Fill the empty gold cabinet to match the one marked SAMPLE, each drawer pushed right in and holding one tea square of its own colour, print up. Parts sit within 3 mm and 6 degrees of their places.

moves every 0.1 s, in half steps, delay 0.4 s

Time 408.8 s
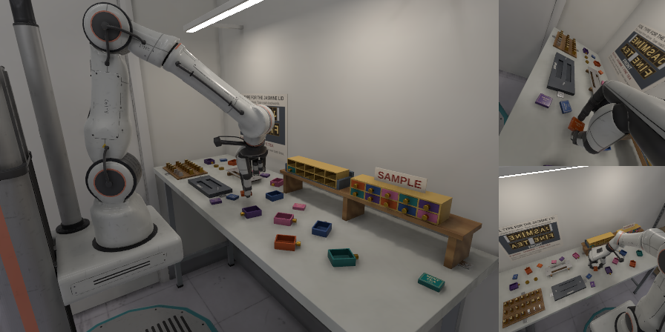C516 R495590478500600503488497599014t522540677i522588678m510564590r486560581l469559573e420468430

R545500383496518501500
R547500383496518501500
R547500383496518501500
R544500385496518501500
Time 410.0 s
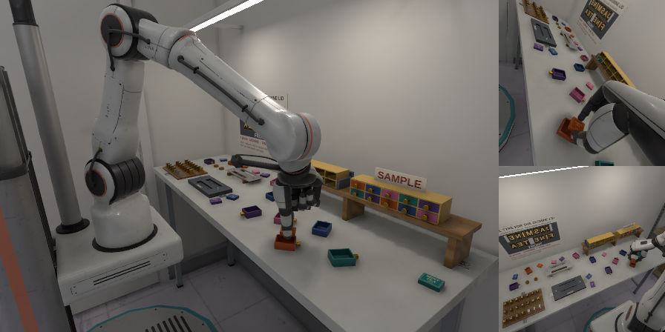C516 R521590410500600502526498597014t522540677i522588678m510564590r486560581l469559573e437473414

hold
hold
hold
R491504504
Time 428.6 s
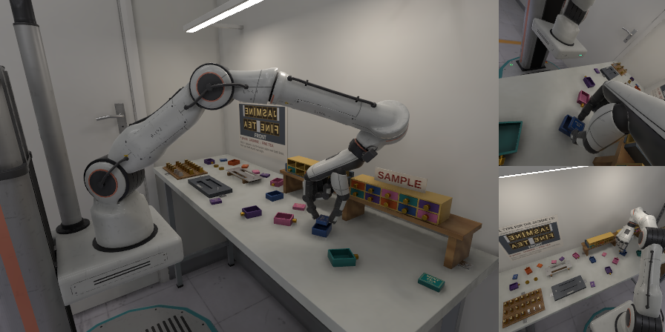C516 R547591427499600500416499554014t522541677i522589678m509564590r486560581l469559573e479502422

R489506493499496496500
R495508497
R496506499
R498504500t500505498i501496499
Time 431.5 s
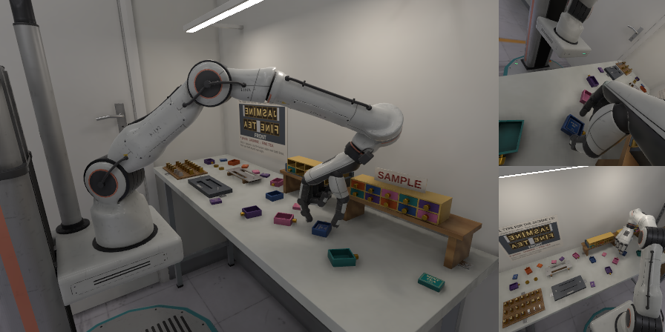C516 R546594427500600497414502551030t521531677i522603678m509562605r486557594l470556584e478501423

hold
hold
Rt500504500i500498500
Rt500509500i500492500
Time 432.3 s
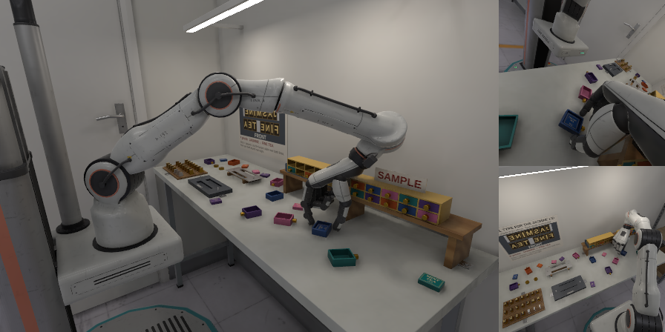C516 R548598429496600494415500552028t521533677i522602678m509562605r486557594l470556584e482507425

Rt502516496i502489496m500499495r500500496l500500496
Rt502519495i502484496m500500495r500500496l501500496
Rm500500495r500500496l501501496
Ri501483496m500500495r500500496l501501496
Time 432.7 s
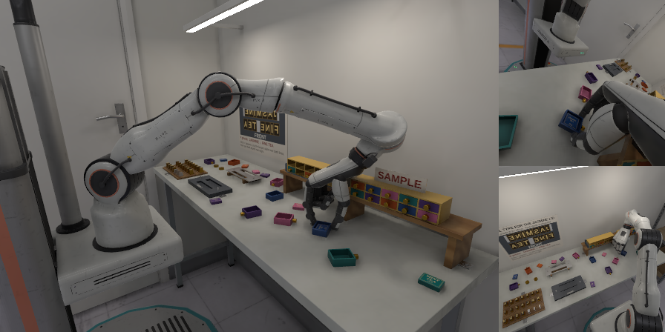C516 R548597429496600494415500552021t521537677i522596678m509562605r486557594l470556584e482507425

Ri502483496r500500496
Rt501516496m500500496r500501496l500501497
Rm500500496r500501496l500501497
R498496502
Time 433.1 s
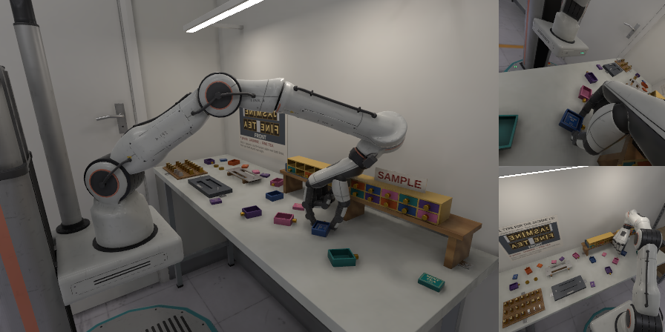C516 R548598429496600494415500552018t521540676i522596678m509562599r486557589l470556580e482507425

R498484502m500501496r500501496l500501497
R496472501500496500500
R487462501500478500500
R476458505500458500500m500502498r499502498l500501499
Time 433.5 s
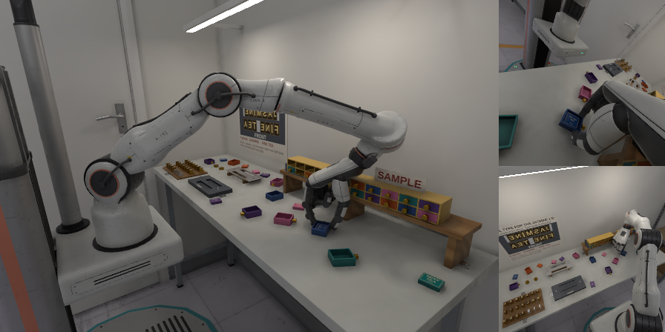C516 R548598429496600494415500552017t521540676i522596678m509562594r486558585l470557576e482507425

R463458508498436500500
R455464510498418502500
R452466512497410503500
R456466515495408503500
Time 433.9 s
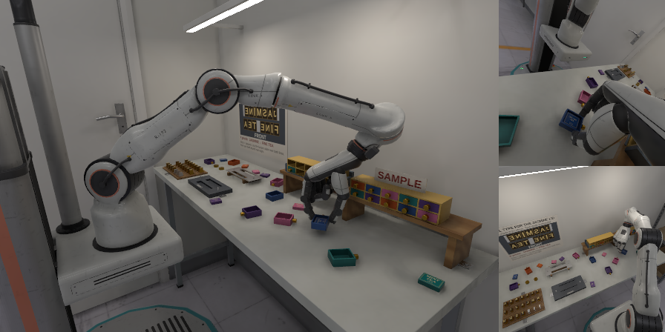C516 R547591430497600494409500542018t521540676i522596678m509563591r486559581l469559573e481505426

R463468518495408503500
R472468522495408503500
R480468526495408503500
R485468529496408501500
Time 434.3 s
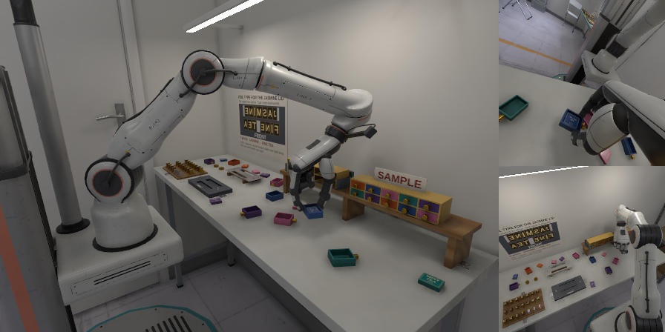C516 R538584432502600494402501482019t521540676i522596678m509564589r486560580l469559573e471494434

R490474535496408501500
R497482538498410500500
R509490543498408500500
R518496547498410500500
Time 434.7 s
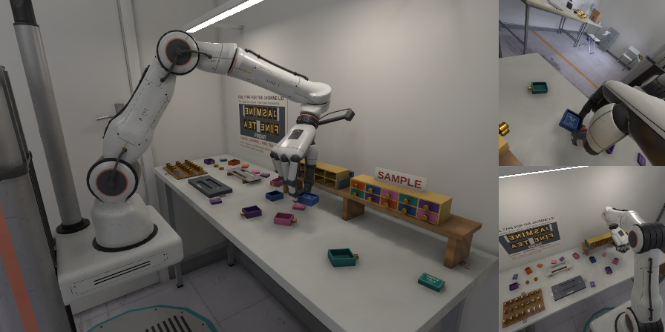C516 R533577437506600496438500422019t521540676i522596678m509564589r486560580l469559573e455482441

R520498548498416498500
R519498543500426498500
R521496535500448498500
R523498526503470497500
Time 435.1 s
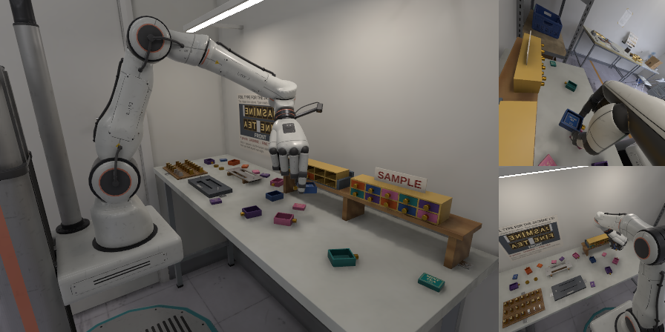C516 R534574446507600499503499400019t521540676i522596678m509564589r485560580l469559573e437473440

R515498514503486497500
hold
hold
R498498500
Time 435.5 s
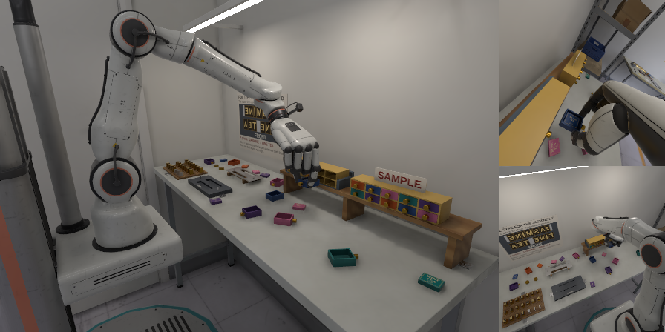C516 R539574454507600501546498411019t521540676i522596678m509564589r485560580l469559573e429471438

hold
R504500501
R508500502502502498500
R511500505
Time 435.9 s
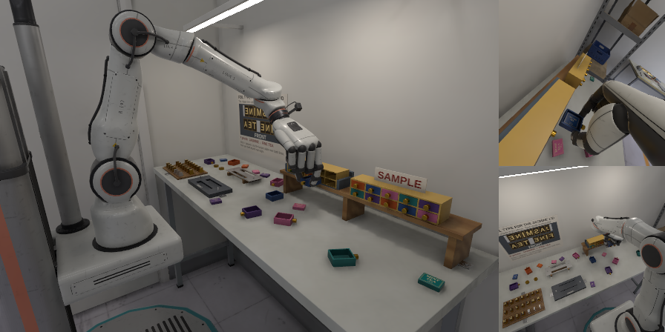C516 R541574456508600503552498415019t521540676i522596678m509564589r485560580l469559573e429470438

R513498507
R516498510500502500500
R518498510
R516498510
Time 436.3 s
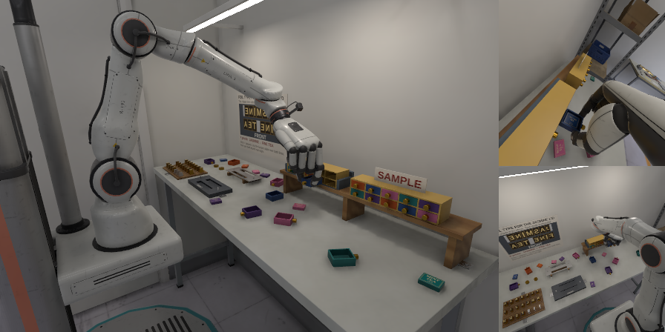C516 R542574457508600504551499414019t521540676i522596678m509564589r485560580l469559573e429471438

R509498506
hold
R500498500
hold
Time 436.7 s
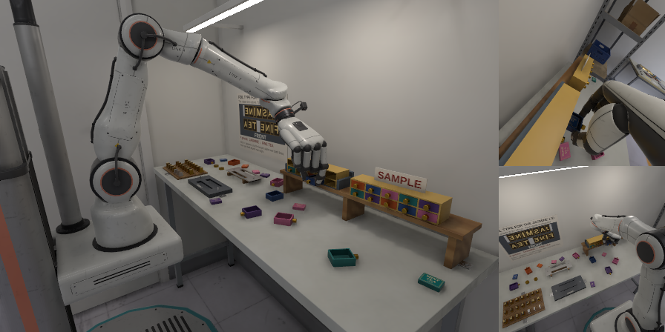C516 R546574459508600503550499414019t521540676i522596678m509564589r486560580l469559573e433472440

hold
Rt501512497i502487497
R500498498t500504499i500495499
Rt500499500i500501500
R498498498t500499500
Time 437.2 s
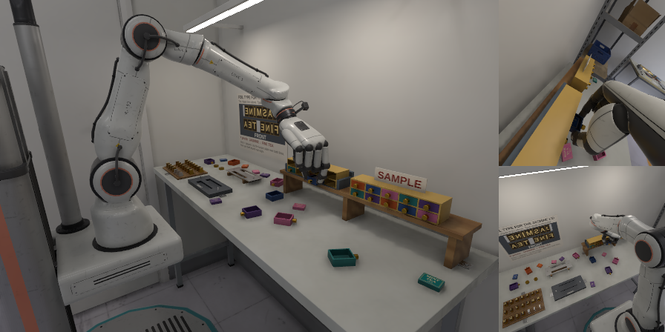C516 R547574460508600503550499414019t521540676i522596678m509564589r485560580l469559573e434472441

R496498499t500499500i500502500
R495498497t500498500i500502500
R487500493t500497500i500503500
R480500487
R473498484t500497500i500501500m500498506r500500504l501498503
R469498481m500497510r500498505l500498504
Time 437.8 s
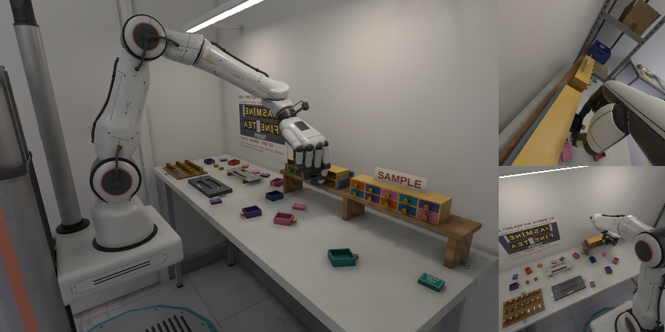C516 R547574460508600504550499414022t521537676i522598678m509564589r485560580l469559573e434472441

R478498489t501498500m500497511r501496506l501497508
R487500501m500500509r500498508l500499505
R486504517m500501506r500500506l501500504
R481508531502500502500t500499500m500500503r500501505l501500502
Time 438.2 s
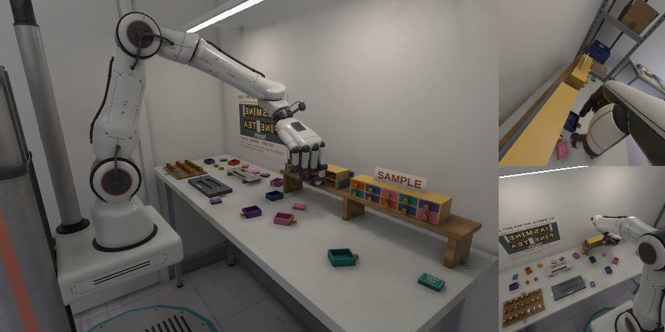C516 R543574457508600504550499414026t521535676i522601678m509564590r486560581l469559573e431471439

R481506529m500500502r500500503l501500502
R487504522r500500503l500500502
R497502514r500500502l500500502
R508498510
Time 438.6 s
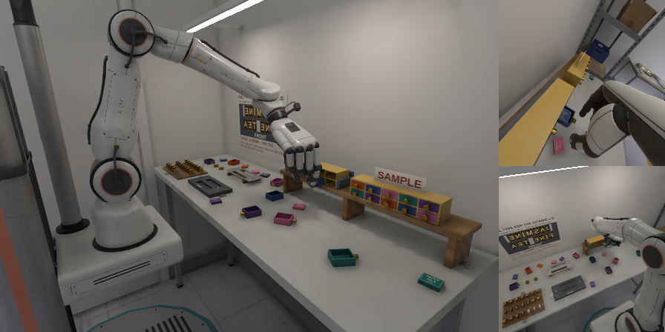C516 R539575458509600504550499414027t522533676i522601678m509562603r486557590l469557580e428470438

R518494510l501499501
R523494515i500498500l501499501
R525496516
R525498516
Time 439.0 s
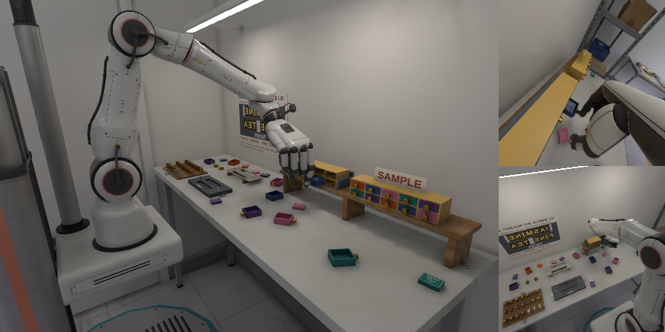C516 R536576463508600504550500413028t522532676i521602678m509561605r486557593l469557583e428471439

R520498511
R511498507
R504498501
hold
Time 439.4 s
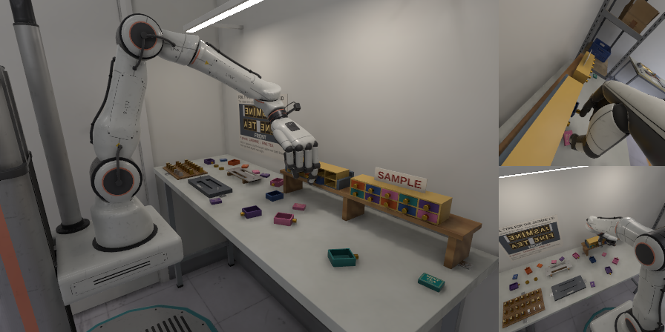C516 R541575466507600504550500413027t521532676i521601678m509561605r486557594l470555584e432472442

R500498500
hold
R498498500i501500499
R487498495
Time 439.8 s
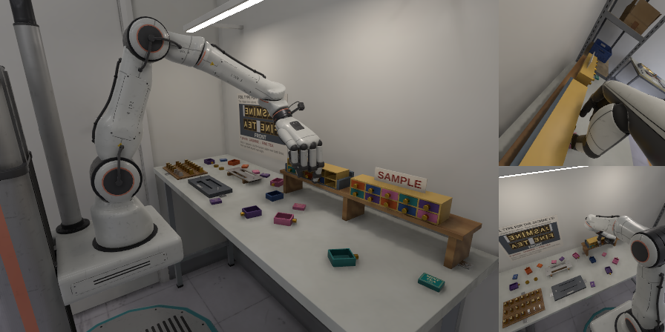C516 R544575468507600504550500413028t521532676i521601678m509561605r486557594l470555584e435473443

R472498489500504500500
R446498494500522500500
R421500503500540502500m499500501
R402500517499558504500
R391502527499572506500
R386508532498578508500
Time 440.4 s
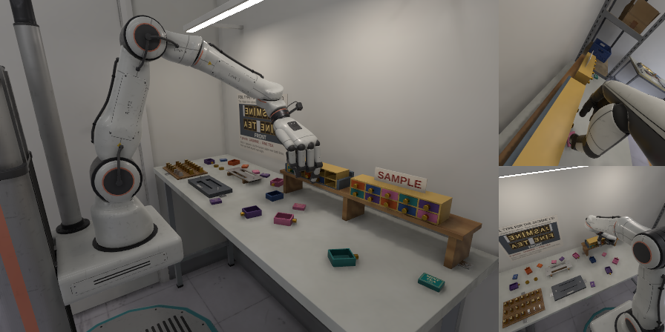C516 R541575467508600504549500413028t521532676i522601677m509562605r486557594l470555584e433472442

R384516531500578508500
R385524529502578509500
R385532529502578511500
R387534530502578511500
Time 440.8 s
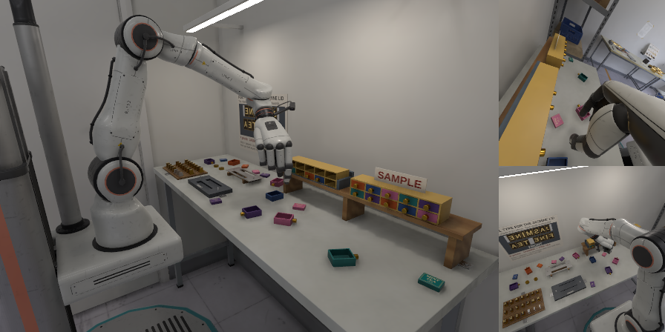C516 R521575470509600501510500400028t521532676i522601677m508562606r486557594l470555584e431472444

R387534530504578509500
R389532526506576508500
R399530522506568508500
R422526517507552506500
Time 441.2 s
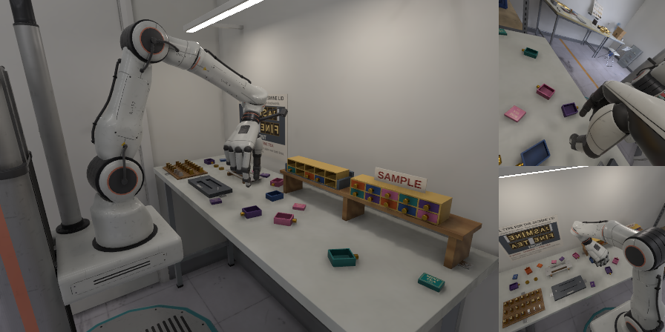C516 R499579476506600498458500409028t521532676i522601677m508562606r486557594l470555584e433474449

R452522512505532505500
R476512505505516505500
hold
hold
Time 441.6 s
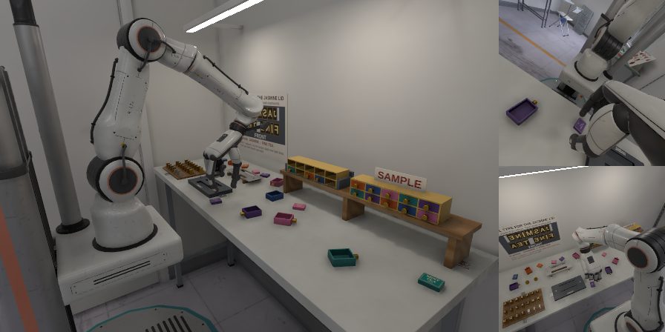C516 R472588483501600497412499452028t521532676i522601677m508562606r486557594l470555584e430472447

hold
hold
hold
R500500498
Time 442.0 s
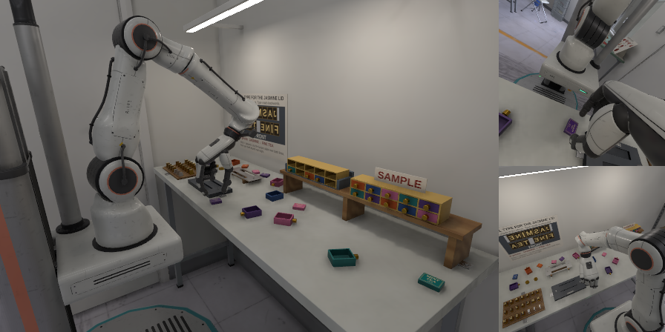C516 R465591485499600499406499466028t521532676i522601677m508562606r486557594l470555584e429472445

R501500496
hold
hold
hold
R499518496
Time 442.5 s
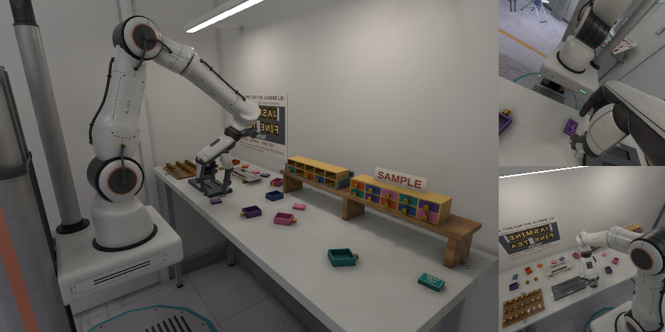C516 R466591485498600500406498466028t521532676i522601677m508562606r486557594l470555584e429472445

R499536494
R499538494
R501526496
R498512498
R498504498i499500501
